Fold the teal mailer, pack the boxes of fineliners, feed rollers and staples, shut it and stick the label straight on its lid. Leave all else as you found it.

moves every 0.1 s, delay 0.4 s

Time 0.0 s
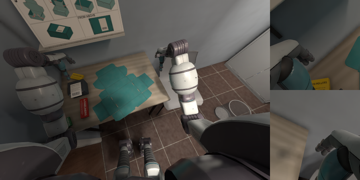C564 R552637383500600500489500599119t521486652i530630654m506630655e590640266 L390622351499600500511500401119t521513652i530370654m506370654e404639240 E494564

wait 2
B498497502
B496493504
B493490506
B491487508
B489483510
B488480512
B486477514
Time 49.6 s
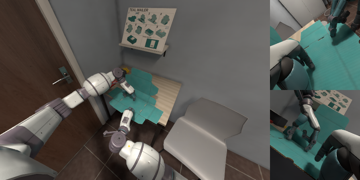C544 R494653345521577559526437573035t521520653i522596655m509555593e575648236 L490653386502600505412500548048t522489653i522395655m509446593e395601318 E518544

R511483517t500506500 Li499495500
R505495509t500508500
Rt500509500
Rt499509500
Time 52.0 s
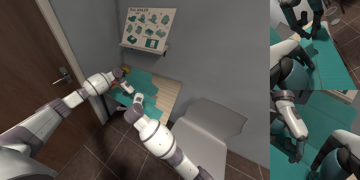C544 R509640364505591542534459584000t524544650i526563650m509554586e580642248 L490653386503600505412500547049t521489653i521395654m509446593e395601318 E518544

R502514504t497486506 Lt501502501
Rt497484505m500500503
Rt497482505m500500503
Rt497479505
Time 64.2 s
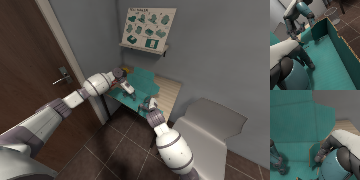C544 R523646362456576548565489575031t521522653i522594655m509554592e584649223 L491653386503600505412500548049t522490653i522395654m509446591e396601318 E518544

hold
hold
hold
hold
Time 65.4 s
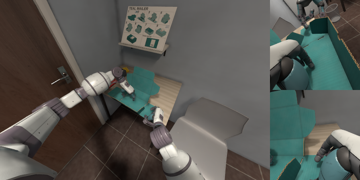C544 R530646341463573558568479570032t521522653i522594655m509554592e588650196 L488650383495600505409493542054t521493653i521390655m509446592e392599315 E518544

R501514465511506495500e479491449 L495494490500481505500
R499518469510505495500e482490458 L497497489499480502500
R497528478 L498502488499480500500
R496535488 L499502490500480500500
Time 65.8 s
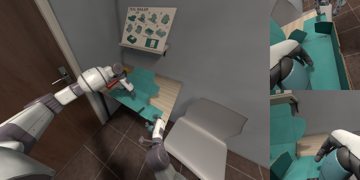C544 R531648327475564572572462558032t521522653i522594655m509554592e581649173 L482639381474596507406473522066t521501653i521383654m509446593e388592317 E518544

R496539494 L499504490500480500500
R497536497e497500499 L499503490500480500500
R500524504e500502506 L498508490500481500500
R505511512e501504511 L499514492500482500500
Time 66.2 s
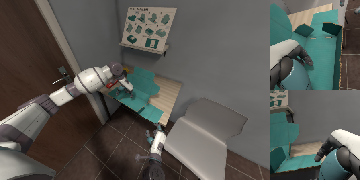C544 R532654315484556581573451548032t521522653i522594655m509554592e574646157 L481636376469595499405469496067t521501653i521383654m509446593e383592315 E518544

R507503516e501505513 L501523495500488500500
R508501517e502505513 L501528499500494500500
R507500516500500500500e502504513 L502526501
R506500515e502504512 L501520502500499500500
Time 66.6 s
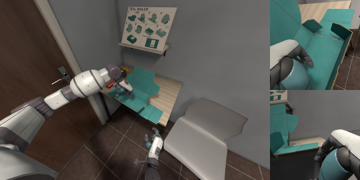C544 R531668314484555582573451548032t521522653i522594655m509554592e573646156 L480638372471595490410469469067t521501653i521383654m509446593e379593310 E518544

R504500509 L501511502
L500509500i500497500
hold
Lt500498501i500495500
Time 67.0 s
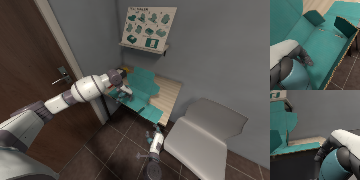C544 R534668321484556582573451548032t521522653i522594655m509554592e573647161 L481647370472595486414469459067t521502653i521383654m509446593e379596307 E518544

Li500494499
Lt500497501i500493499
R500500500 Li500492498
R500499499 Lt500496501
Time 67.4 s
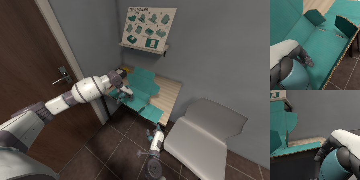C544 R535668323484555582573451548032t521522653i522594655m509554592e574648163 L481648372474596487414471458067t521503653i521386655m509446593e379597307 E518544

R500499499 Li500491498
hold
Li500490498
Lt500499500i500490498
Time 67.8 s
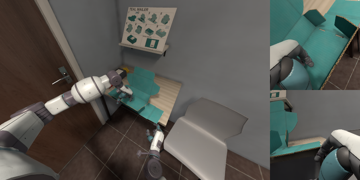C544 R535668323484555582573451548032t521522653i522594655m509554592e574648163 L481648371474596488414472458066t521503653i521386655m509446593e379597307 E518544

Li501489498
L500510500
L500513500i500488498
L500515500t500500499i500487498
L500517500
L499517500i500485497
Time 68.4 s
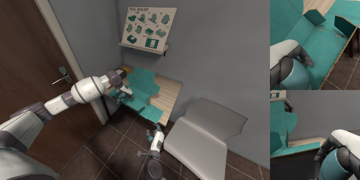C544 R535668323484555582573451548032t521522653i522594655m509554592e574648163 L481648371475596488414472458065t522501654i522385655m509446593e379597307 E518544

L499518500t499501500i500483497
Li500482496
L499519500i500481495
Li500479495
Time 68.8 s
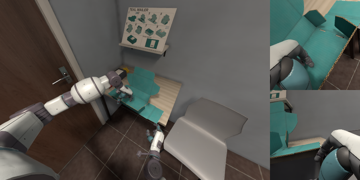C544 R535668323484555582573451548032t521522653i522594655m509554592e574648163 L482649372476597489413474457064t522501653i522387656m509446593e378598307 E518544

Li500479495
Li500478495
Li500477494
Li500476494
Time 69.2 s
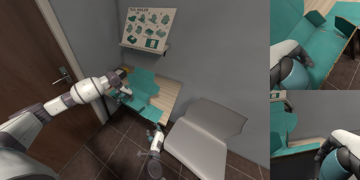C544 R535668323484555582573451548032t521522653i522594655m509554592e574648163 L482649372477597489413475457065t521502653i522388655m509446593e378598306 E518544

R500492504 L499518501496503506500i499475493
R499481505 L499518502497506506500i499474493
R499471509498498502500e506501507 L499518502497508506500
R499467513497495505500e516500514 L500518503497508507500i500474493
R499467521496491508500e529500526 L499517503496508507500
R499473528494488511500e540498537 L499517503496508507500i503491497
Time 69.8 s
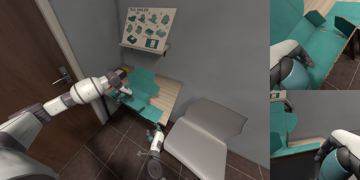C544 R535666323484555582573451548032t521522653i522594655m509554592e574648163 L481649372478597489412475459065t521502653i522387655m509446593e378598306 E518544

R502480535494487511500e547496547 L499516502497508507500i503498500
R504487541494487511500i499500500e548492552 L500515502497508507500i504502502
R506493544494488510500e546489554 L499515501497509507500i505506503
R508495545495489509500e543486553 L499515501496509508500t500499500i505507503
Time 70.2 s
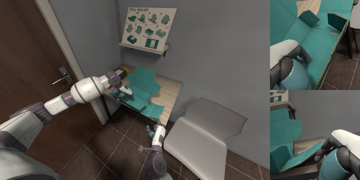C544 R533654327475557579573457554032t521522653i522594655m509554592e579648169 L481649374477597493408476468075t521502653i519366650m509446593e378597307 E518544

R511497543496491507500e538484549 L498515500496509508500t500494501i504516505m500500499
R514498543496493506500e532484545 L498515500496509508500t500488501i504522506m500500496
R513499540497494505500e524485540 L498515499497508508500t500487501i504524506
R512500537498496503500i500501500e518488534 L497516498t500493500i504520505m500500496
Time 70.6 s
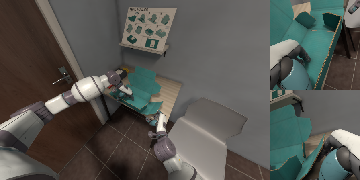C544 R533647341454557568567472568032t521522653i521594655m509554592e597646188 L481650375477597496406476477075t521502653i518367650m509446593e379597308 E518544

R510500533e510491529 Li504518504m500500496
R508500530500499500500i500502500 Li504517503m500500496
R506501528500498500500i499502500 Lt499501500i504516503m500500496
R505502527500497500500i500501500 Lt499502500i504515503m500500497
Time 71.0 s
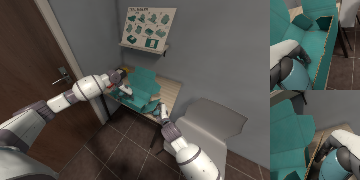C544 R537646359441555559561483577032t521522653i521593655m509554592e610639210 L481649376476597499404476487062t522491654i518373652m509446589e380596309 E518544

R500501522499491500500 Lt499503500i504514504m500500499
R495501516499485500500t503503500i500499500 Lm500500502
R494501513499482500500t504503500e543456534 Lt500502500i504514504m500500503
R493502511499481501500t505504500 Lm500500504
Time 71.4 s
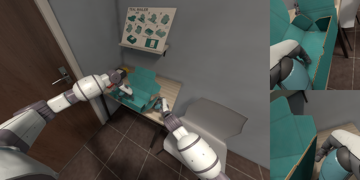C544 R541646370439555558560483578034t519520653i521595655m509554592e612637218 L481649377477597499404477487061t522491654i518372652m509446585e380596309 E518544

R493501507499484501500 Lt500502499i504514503m500500503
R492501502500488501500 Lm500500503
R491501497500493500500t504504500
R490501494t504502500 Lt500506500i504512503m500500502
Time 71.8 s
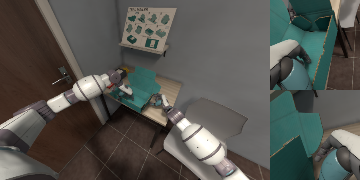C544 R539646376430555546545483588034t519520653i521594655m509554592e624625230 L481649377476597499404476487065t522494654i517371651m509446586e380596309 E518544

R490501492t504501500 Li504512504
R489501491t504500500
R490501492 Li504512504
R489502492t503498501
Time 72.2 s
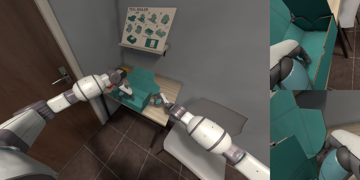C544 R536646376423554533529483594031t521523653i521595655m509554592e633612239 L481649376476597499404477487066t522495653i518372651m509446589e380596309 E518544

R488503492i500498500 Lm500500501
R488503491i500496500 Lt500494500i504513503
R490503494t503498500i501495500 Li504512503
Ri501494500 Lm500500499
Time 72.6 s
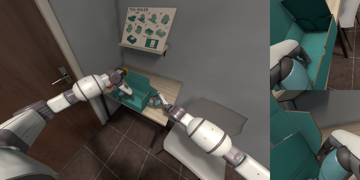C544 R533645373423555533528483595030t522524653i521596655m509554592e633613237 L481649377476597499404476487072t522501653i518371651m509446590e380596309 E518544

Rt501500500i501496500
Rt499506499i501494499
Rt500513498i502488498m500500497
R495502501t500519497i503481498m500499496 Lm500500501
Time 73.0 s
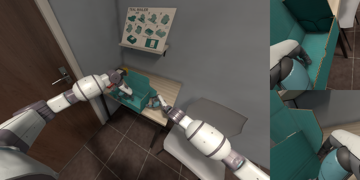C544 R531645370423555533529483594034t523522654i521598655m509554592e631616234 L481649376476597499404477488066t522497653i518375652m509446591e380596309 E518544

R494502503t502518497i503481498
Rt502514498i502484498m500500496
R495502501t503509499i501490499m500500496
Rt503505499i501494499m500500496
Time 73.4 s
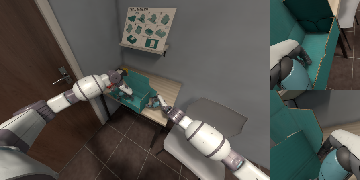C544 R530645370423555533529484594031t521524653i521597654m509554592e631616234 L481649376476597499404476488065t522496653i518376652m509446590e380596309 E518544

Rt503503500i501496500m500500496
Rt503501500i501497500m500500496
Rt503500501i501498500m500501498
Rt503499501i500498500m500501501
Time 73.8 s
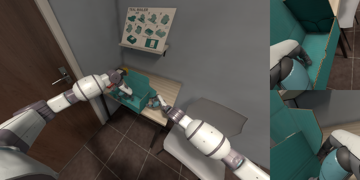C544 R530645370423555532528484595024t519529652i522593654m509554586e631616235 L481649376476597499404476488064t522496653i518377653m509446591e380596309 E518544

Rt503498501i500499500m500501503
R495503501m500500504
R495503499501506501500t503497500i500499500m500500504e484522486
R496502496503513502500m500500504e465544469
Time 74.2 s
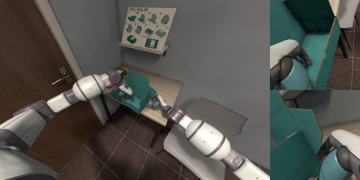C544 R530645370423555532528484595024t519529653i522594655m509554582e631616235 L481649376476597499404476488064t522496653i518377653m509446591e380596309 E518544

R496502493504519502500m500500503e448558457
R497502493505521502500m500500503e436560454
R498502494505521502500i500498500e428556456
R499503494505521502500e422551459
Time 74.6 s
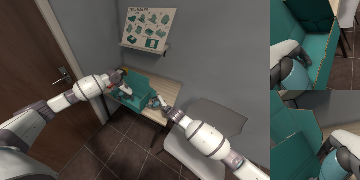C544 R530645369424554536532483593027t518528653i521596655m509554587e627622230 L481649376476597498404476488064t522496653i518377653m509446591e380596309 E518544

R498502495505521501500m500500501e417544462
R498502495506521499500t505495501i500498500m500500503e413537464
R497500496509518495500t505493501i500500499e416529468
R496500496510514493500t507493502e433519475
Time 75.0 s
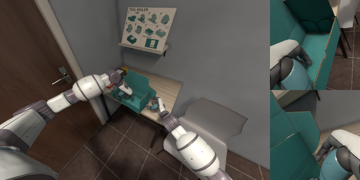C544 R531645367433550555552479583027t517527652i521596655m509554590e610638217 L481649376476597499404476488064t522496653i518377653m509446591e380596309 E518544

R496501499507508495500t508493502i500501500e459510486
Rt509492501e480504494
Rt510492501
Rt510492501
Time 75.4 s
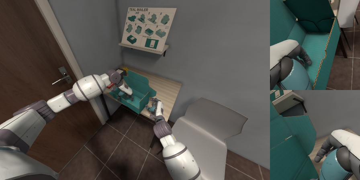C544 R532644365450546574570471565028t516526652i521594655m509554592e582652204 L481649376476597499404476488064t522496653i518378653m509446591e380596310 E518544

R499501502500500500500t511492501 L499502502500500500500
Rt511491501
Rt508495501
Rt499501500 Lt499505500i500499500
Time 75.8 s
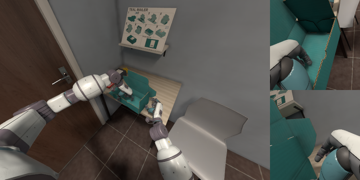C544 R532644365457544579572464559030t518524653i521595655m509554593e574654201 L481649376476597499404476488064t522496653i518378653m509446591e380596310 E518544

Rt497503500 Lt499500500i500501500
Rt496504500
Rt497504500 Lt500497500i501500500
Rt497504500
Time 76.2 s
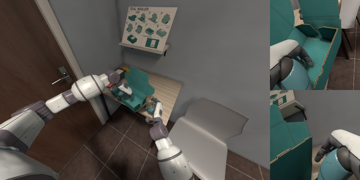C544 R532643364457544579572464560038t528516654i521595655m509554593e575653200 L481649376478598499403478487060t522496653i521385655m509446591e380596308 E518544

R500501499501502498500
R499500497504504496500t498502499e481504492
R498500495506506494500e478504490
R497499495507506492500e481503491
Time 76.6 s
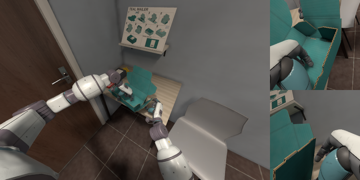C544 R532644364457543579572464559035t524519654i521595655m509554593e574653200 L481649376477597499404477487061t521496653i521385655m509446591e380596308 E518544

R497498495509507491500t500499500e483502493
R497498496511508489500e486502495 Li500501500
R495498496511506487500e500500500
R494497497510503485500i500499500e514498505
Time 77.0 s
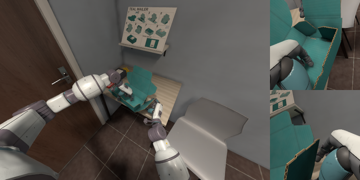C544 R532643363463542583573458554032t521522653i521595655m509554593e569654198 L481649376477597499404477487060t521496653i521384655m509446591e380596309 E518544

R495497497509500483500
R494497498508498482500 Lt500502500
R494499498507497482500 Lt500498500
R494498499507496482500 Lt500505500i500496500
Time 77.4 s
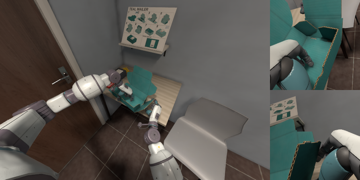C544 R531642362477535591569440540033t521522653i521595655m509554593e565655196 L481649376477597499404477487060t521496653i521385655m509446591e380596309 E518544

R494498500505495481500
R494498500503494481500
R494497501501494482500i500498499
R494497501500493482500 Lt500501500i499496499m500500502
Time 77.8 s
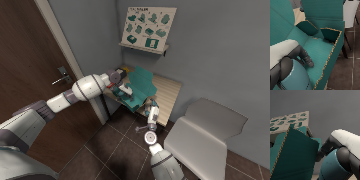C544 R529640361484528595549419532033t521522653i521595655m509554593e576653199 L481649376477597499404477488059t521496653i522387655m509446591e380596309 E518544

R493497501499493482500 Lt500501500i499495499
R493498501499493481500 Li499494499
R493498502497492482500i500499500
R494498503495490483500 Li499494499
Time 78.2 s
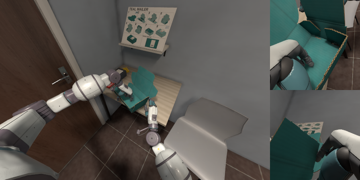C544 R527639361485528595527409531033t521522653i521595655m509554593e584651202 L481649376477597499404477488064t521501653i522386655m509446591e380596309 E518544

R495499503494490486500e502499499 Li500494499
R496498502494491489500e504498502
R495497502494491491500
R495497503494491491500i500497501e551475529 Li500495499
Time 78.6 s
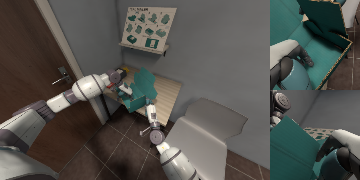C544 R524638361484534593500406534032t521522653i521595654m509554593e591648204 L481649376477597499404477488066t521502653i521384655m509446593e380596309 E518544

R496499503493491490500e569460542
R497501503492491490500i500500501e568453546
R499502502494494493500
hold
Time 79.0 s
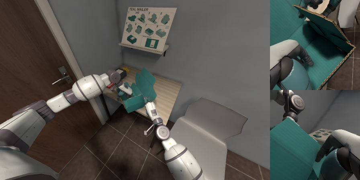C544 R522637362478545586478412541032t521522653i522593654m509554593e601644209 L481649376477597499404477488067t521502653i521382655m509446593e380596309 E518544

R498502500499499499500
Ri500499499
hold
R498501502 L501504501
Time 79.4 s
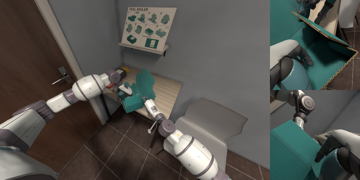C544 R521637363476554580465418545032t521522653i521594655m509554593e618632220 L481649376477597499404477488068t521502653i522382655m509446593e380596309 E518544

R497500504 L500505500
R497499506 L500505500i499496499
R497499507
R498500507500498499500 L500505500499499501500
